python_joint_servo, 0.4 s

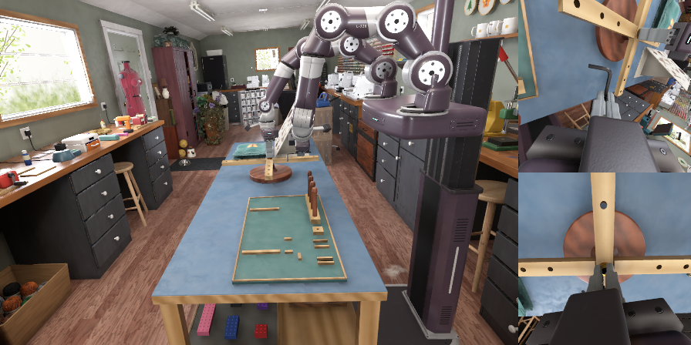R joints 4 50 29 67 0 34 166, 524 -218 105, -1 0 -100, -17 98 0, 9. L joints -11 35 36 98 90 44 -74, 395 -32 164, 0 -70 -71, 1 -71 70, 5. Torso joints 874. Base. Camera 466 1061 484, 8 -94 -34, -100 -6 -7
right.servo_j([0.064, 0.876, 0.498, 1.178, 0.001, 0.591, 2.902])
right.gripper.move(0.009)
left.servo_j([-0.189, 0.615, 0.637, 1.702, 1.570, 0.762, -1.299])
left.gripper.move(0.005)
torso.move(0.874)
base.move(0.000, 0.000, 0.000)

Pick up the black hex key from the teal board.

right.servo_j([0.062, 0.871, 0.503, 1.184, -0.008, 0.581, 2.919])
right.gripper.move(0.024)
left.gripper.move(0.000)
